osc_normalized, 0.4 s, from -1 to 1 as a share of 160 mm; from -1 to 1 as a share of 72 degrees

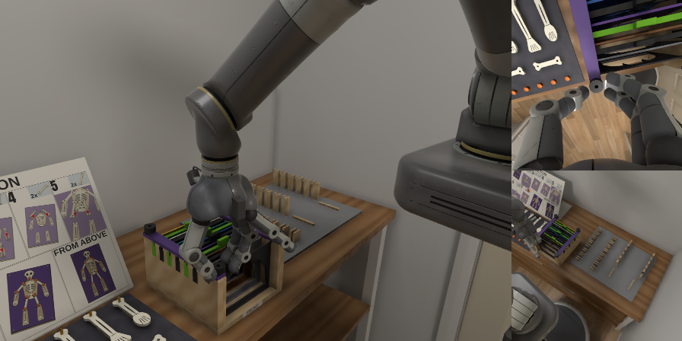R 335 370 153, 0 -3 -100, -12 -99 3, 26, tips 0 -26 176, 30 24 178, 0 23 178, -30 125 157. Base. Camera -159 740 559, 70 -62 -35, -65 -76 4

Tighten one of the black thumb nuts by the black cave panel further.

[-0.004, 0.001, -0.011, 0.000, 0.000, 0.000, 0.73, 0.000, 0.029, 0.000, 0.000, -0.035, 0.002, 0.000, -0.035, -0.002, 0.000, 0.000, 0.000, 0.000, 0.000, 0.000]
